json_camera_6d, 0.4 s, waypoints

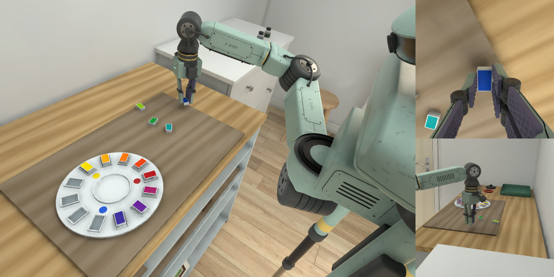R -82 -149 869, -12 73 68, 89 -23 40, 19. Base. Camera 543, 12 -73 -67
{"arm": {"position": [-0.082, -0.149, 0.869], "rotation": [-0.451, -0.646, 0.616, 0.885, -0.233, 0.403], "gripper": 0.019}, "base": [0.000, 0.000, 0.000]}

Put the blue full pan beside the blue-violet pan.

{"arm": {"position": [-0.102, -0.127, 0.793], "rotation": [-0.750, -0.511, 0.420, 0.651, -0.456, 0.607], "gripper": 0.013}, "base": [0.000, 0.000, 0.000]}
